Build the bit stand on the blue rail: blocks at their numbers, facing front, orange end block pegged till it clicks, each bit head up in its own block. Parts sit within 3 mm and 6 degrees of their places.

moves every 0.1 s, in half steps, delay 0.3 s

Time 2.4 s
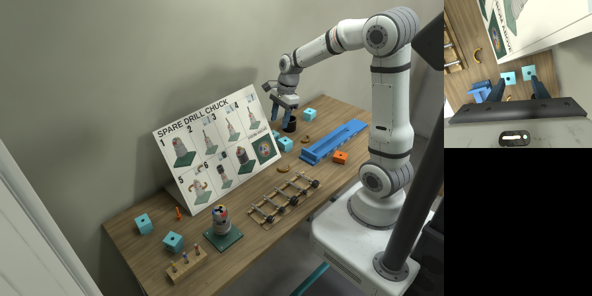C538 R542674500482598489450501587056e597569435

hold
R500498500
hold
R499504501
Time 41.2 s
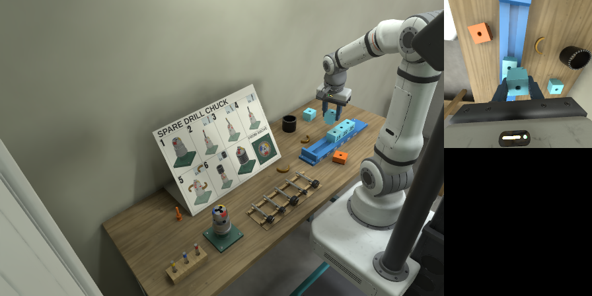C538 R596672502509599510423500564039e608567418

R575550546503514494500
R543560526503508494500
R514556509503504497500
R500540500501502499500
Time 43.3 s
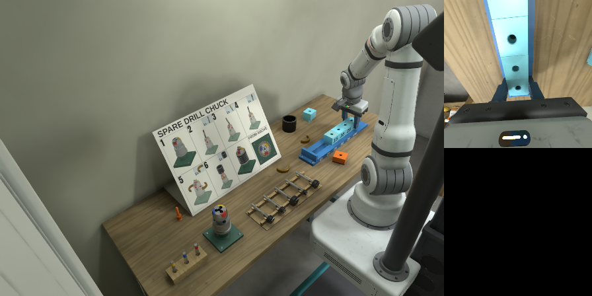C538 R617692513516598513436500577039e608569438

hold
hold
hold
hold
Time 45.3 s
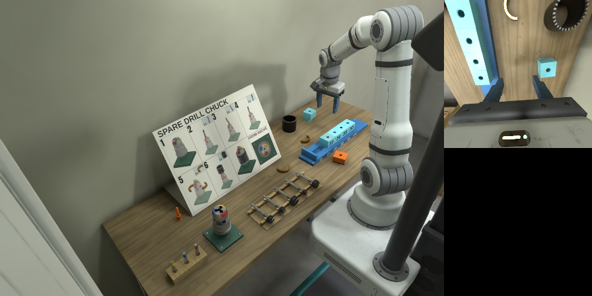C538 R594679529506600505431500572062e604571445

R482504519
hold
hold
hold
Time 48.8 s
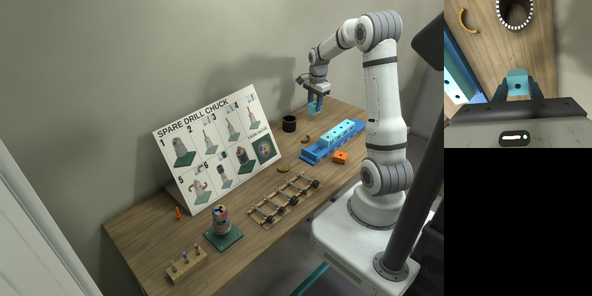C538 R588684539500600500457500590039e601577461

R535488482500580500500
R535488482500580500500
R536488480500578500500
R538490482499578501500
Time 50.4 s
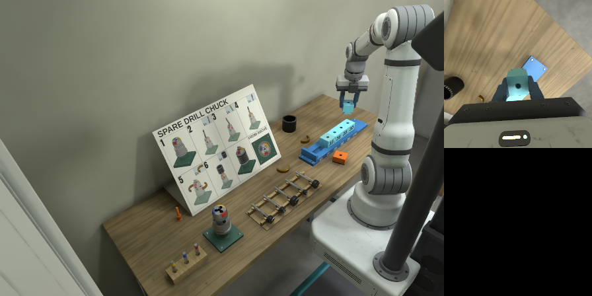C538 R617677525500600502597501476039e611571444

R518546475499556501500
R511542482499536501500
R503530489499518501500
R500516494
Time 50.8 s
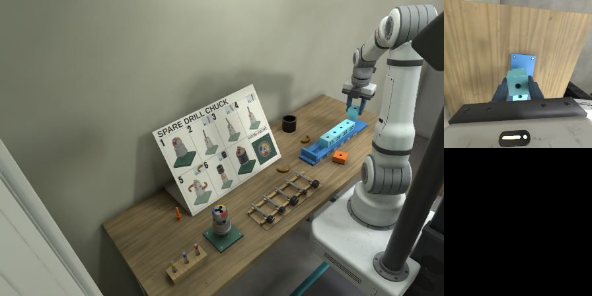C538 R623683520500600501572500431039e612571444

hold
hold
hold
R501502501
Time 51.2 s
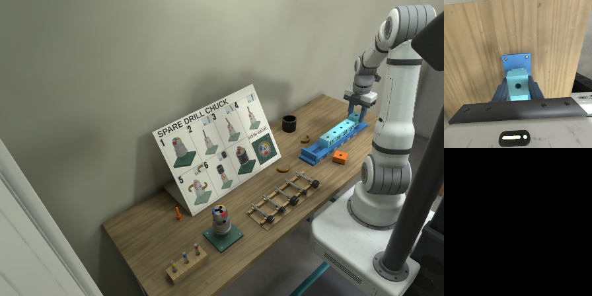C538 R624688518500600500563500423039e613571446

R501506501
R500512497500502500500
R497514494
R489512488
R481508482
R471504478
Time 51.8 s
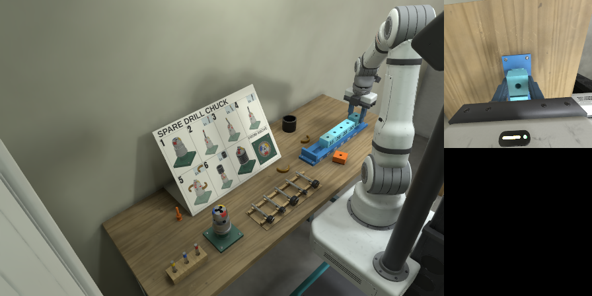C538 R624690518500600500563500422039e613572447

R467502473
R467502470
R470502473
R477502478
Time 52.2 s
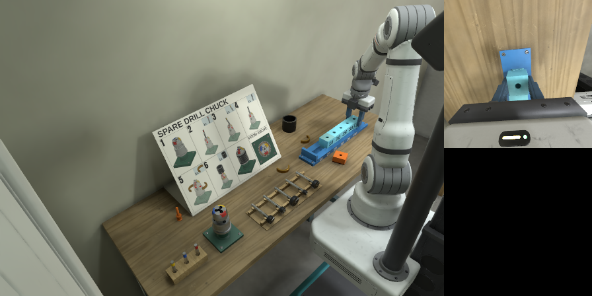C538 R620691515500600501563501422039e612571444

R485502484499500499510
R492502491
hold
hold
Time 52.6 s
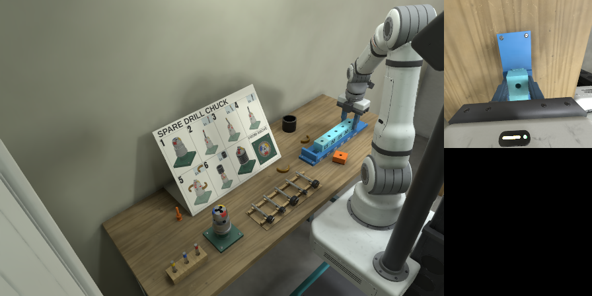C538 R615691510500600501563500422039e610570441

R500500500
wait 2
R500488500
R500474500
R500446500
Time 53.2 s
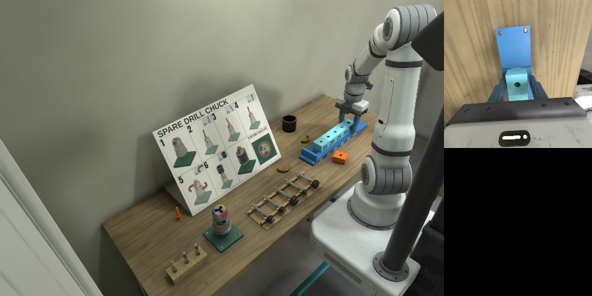C538 R614692509501600500563500422049e610570441

R501424501
R501404504
R501400507
R501420507
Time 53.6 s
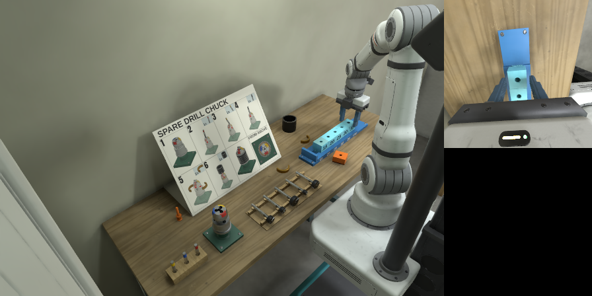C538 R614684510501600500563500422049e610569437

R500446506
R500474503
hold
hold
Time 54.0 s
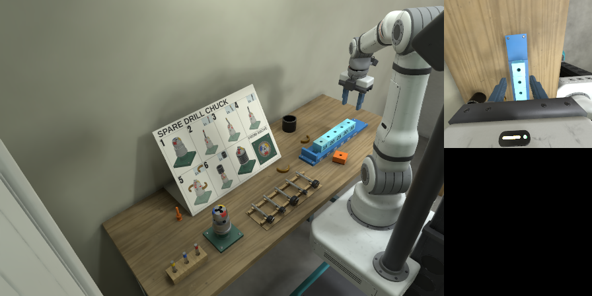C538 R614666511501600500563500422049e609567427

hold
B498500500
B491500500
B480500500
B470500500
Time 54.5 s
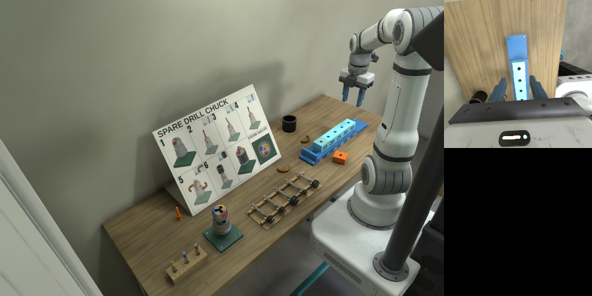C538 R614664511501600500563500422049e609567426

B461500500
B454500499
B449500499
B447500499
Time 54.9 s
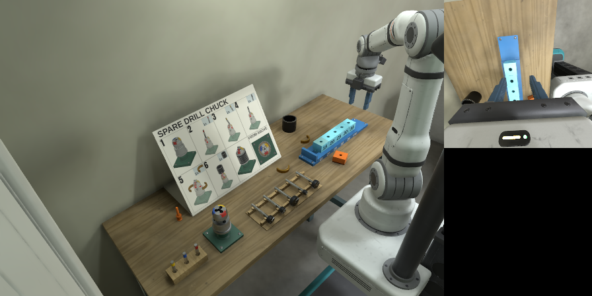C538 R620664504501600500563500422049e614567421

B447500499
B450500499
B454500498
B461500498
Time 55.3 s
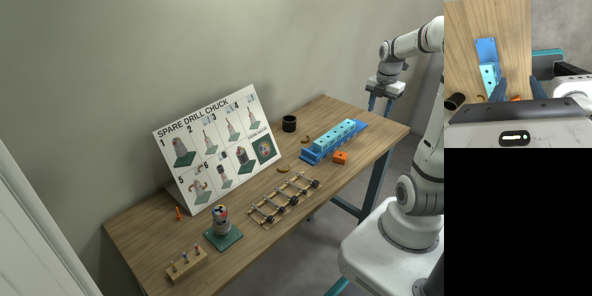C538 R633664488501600500563500422049e626567405

B471500498
B482500498
B492500498
hold
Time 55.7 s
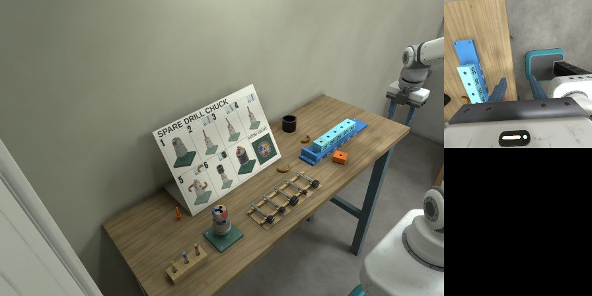C538 R644664474500600500563500422049e638567391

hold
R485504498500510500513 B500500500
R466508496500524500500
R436518496500544500500
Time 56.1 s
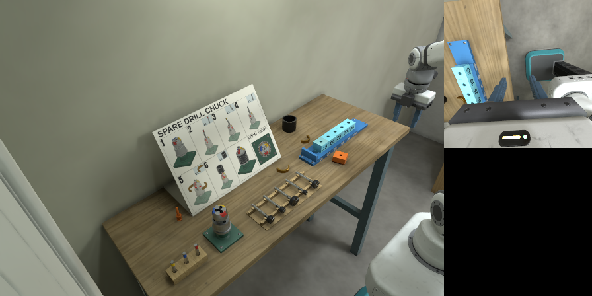C538 R646664472501600500563500422049e641567387

R414524495500560500500
R397530491500572503500
R393530490500576503500
R390532490500578503500
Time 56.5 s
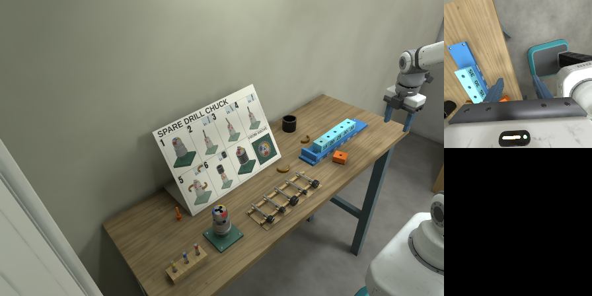C538 R637667471501600500545500411062e640567387

R389534491501578501500
R391538491501576501500
R400538492500570503500
R422530495500556503500
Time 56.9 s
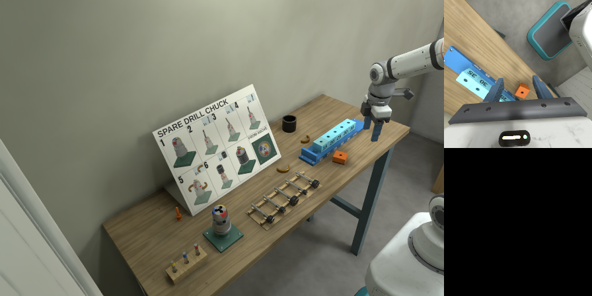C538 R612674469501600500486500401062e635568392

R448522496500538503500
R475510499501518501500
hold
R500500500
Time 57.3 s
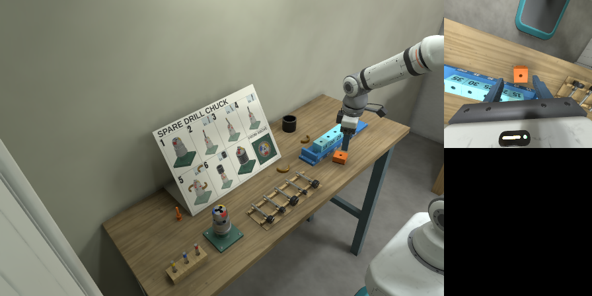C538 R597680468501600500451500413062e631569397

hold
hold
hold
hold
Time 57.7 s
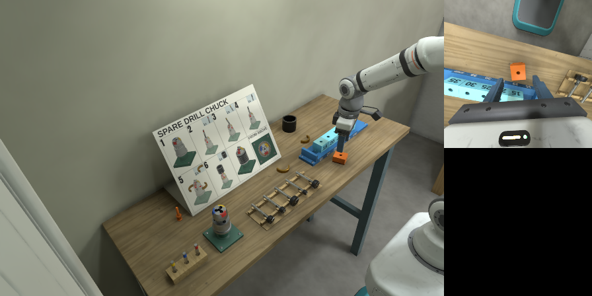C538 R595681468500600500447500415062e629570399

R500508500
R501518499
R500534497
R500546497
R499554499
R500550500
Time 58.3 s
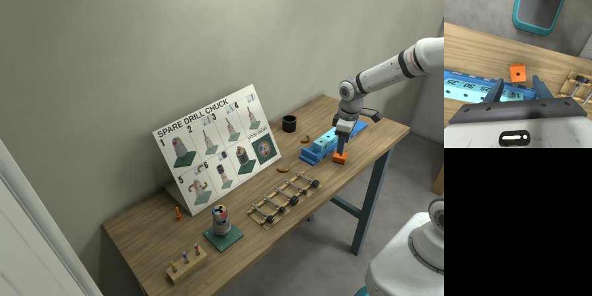C538 R595685468500600500447500415062e628570400

R500536500
R500520500500500500460
R500508500500500500460
R500504500500500500460
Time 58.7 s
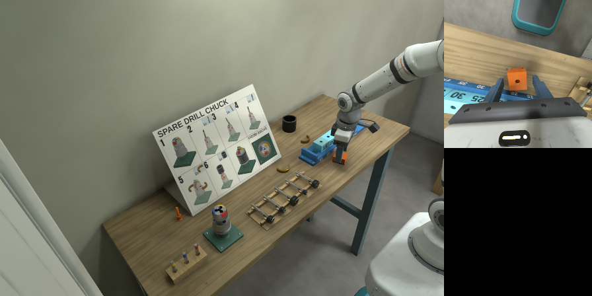C538 R595694467500600500447500415062e626572405

hold
R500500500500500500460
R500498500500500500460
R500500500500500500490
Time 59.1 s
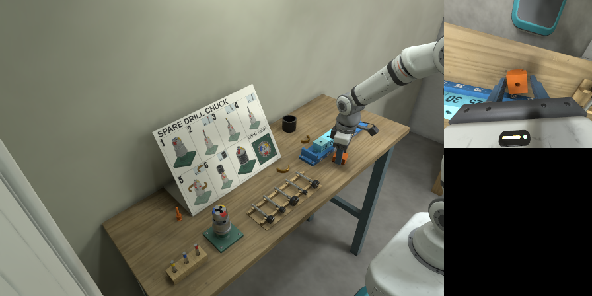C538 R595696467500600500447500415048e625572407

R500500500500500500490
R500500500500500500490
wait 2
R503486503
R508468509500494500500
R520444525500482500500
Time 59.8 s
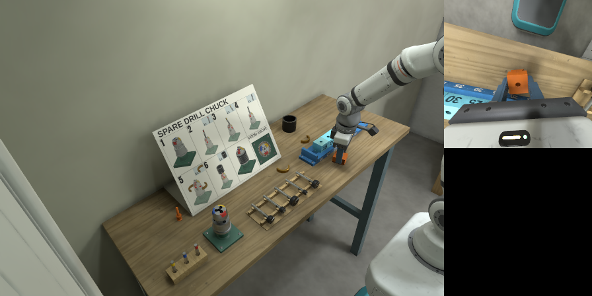C538 R595696467500600500447500415039e625572407

R535432544500468500500
R554430570499450499500
R567440588499438499500
R572458602499430499500
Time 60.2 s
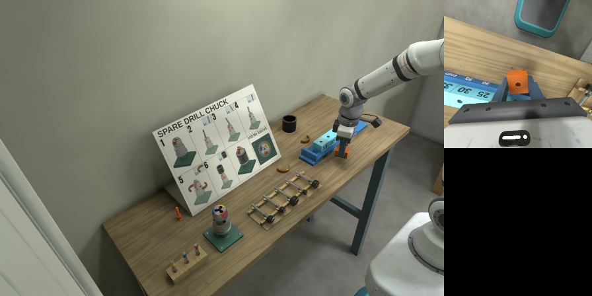C538 R598688471500600500454500411039e627571405

R572474611501426499500
R570488615501424499500
R566498616501424499500
R560512610500428500500
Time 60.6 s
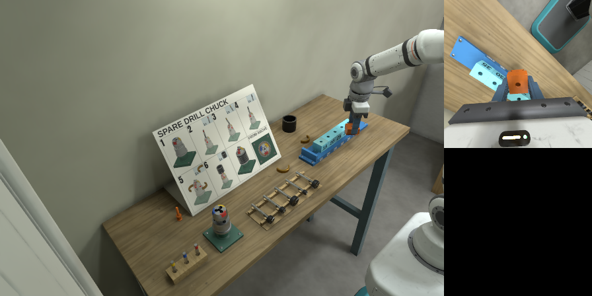C538 R611677489500600499496499400039e631572409

R550526598500434500500
R531546569501450499500
R510558537503468500500
R497552511503486500500
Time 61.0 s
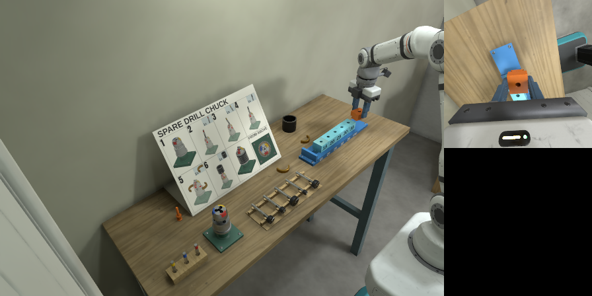C538 R624678512500600499546499411039e634579425

R494538500
R496520496
R497508497500500500500
R499500499
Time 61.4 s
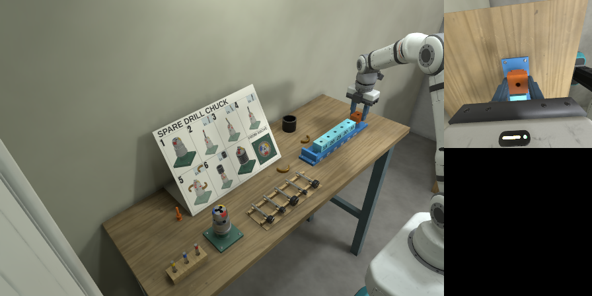C538 R626688519500600500563500422039e635586436

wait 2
R499502499
R496508498
R490514495
R485516492500498500500
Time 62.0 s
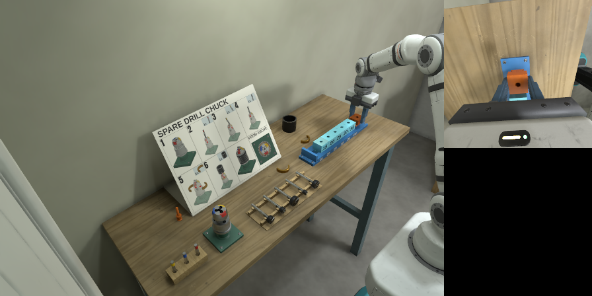C538 R626690518500600500563500422039e634587437

R477510483
R470504476
R466500472
R466498469
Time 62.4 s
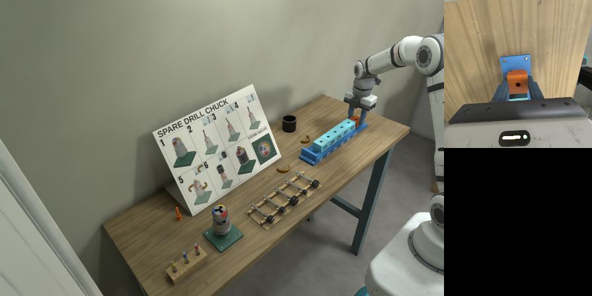C538 R624692517500600500563500423039e633587437

R473498476
R482498484
R492498491
R497498494499500501510
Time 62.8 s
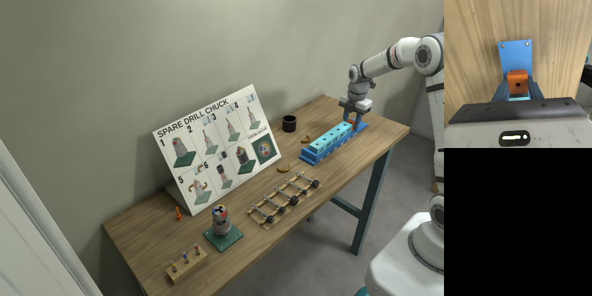C538 R617693512500600501563500423039e630585433

hold
hold
R500500500
hold
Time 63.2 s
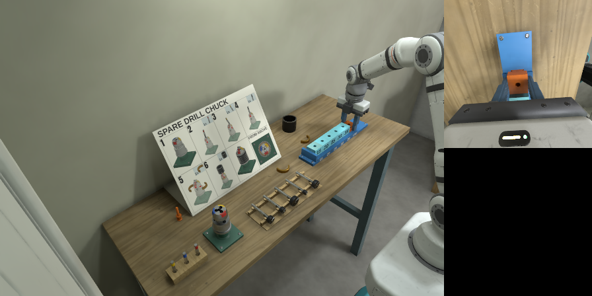C538 R616693511500600500563500423042e630584433

hold
hold
R500486500
R499472499500500500493
R488450492500492500500
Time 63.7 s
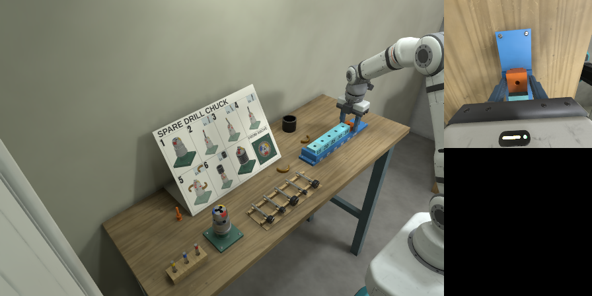C538 R615693510500600500563500423049e630584433

R473438479497480503500
R444440459494460505500
R422454442491444505500
R404472431488430505500
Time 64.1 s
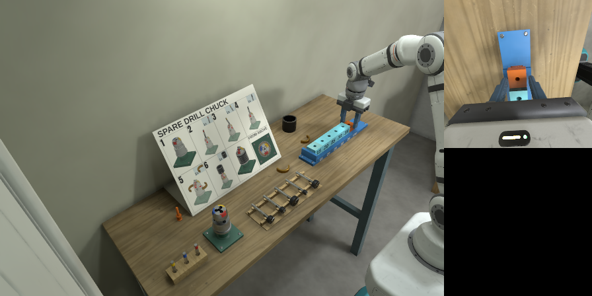C538 R614688510500600500565500424042e630583430

R398484425487426507500
R397488423486424505500
R397490421484424504500
R399492422483422502500
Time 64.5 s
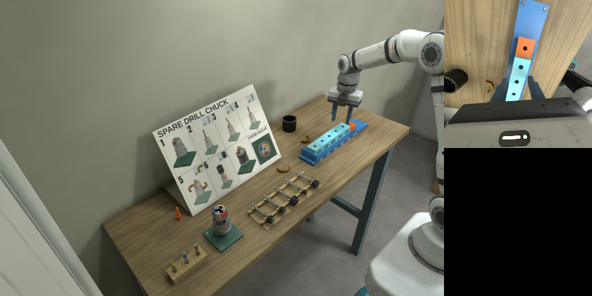C538 R597677498497600492591499458042e624578421

R400494424483422499500
R403494427485424498500
R403492427486424497500
R403494427486424494500
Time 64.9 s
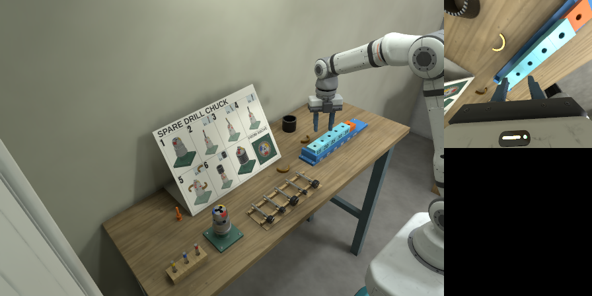C538 R577675482502598481599500511042e615579419

R403494427488424492500
R404494428489424491500
R405494429491424490500
R404494431492424488500
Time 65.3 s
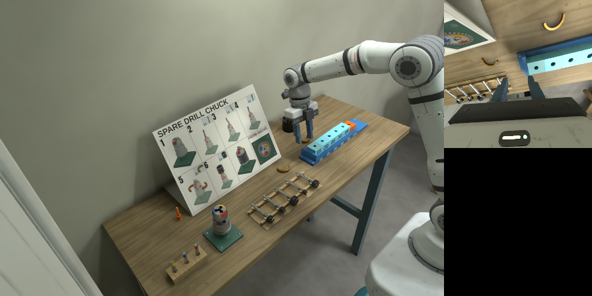C538 R559674469516596477583500555042e606582417

R401496431493424487500
R401496431496424487500
R400496432498424486500
R398496433501424486500
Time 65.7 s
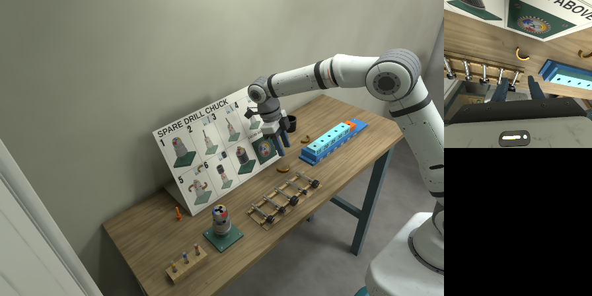C538 R539673455534593484542500591042e591587413

R397496435502424487500
R394496432503424489500
R391496432505424487500
R387498433506424489500
